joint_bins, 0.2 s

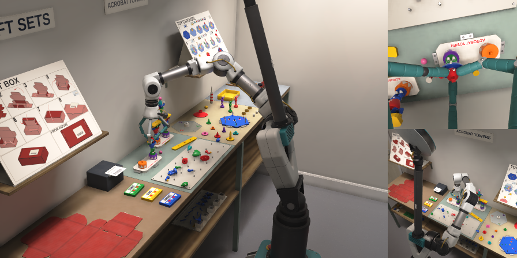R joints 147 10 -137 70 -39 72 169, 693 1 79, 2 2 -100, 68 73 3, 14, tips 0 -12 165, 13 7 165, -12 8 165. Torso joints 129. Camera -229 1682 1002, 35 -84 -40, -92 -39 0

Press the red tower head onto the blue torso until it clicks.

127 128 128 128 128 127 128 0 128 129 126 129 128 128 129 129 129 128
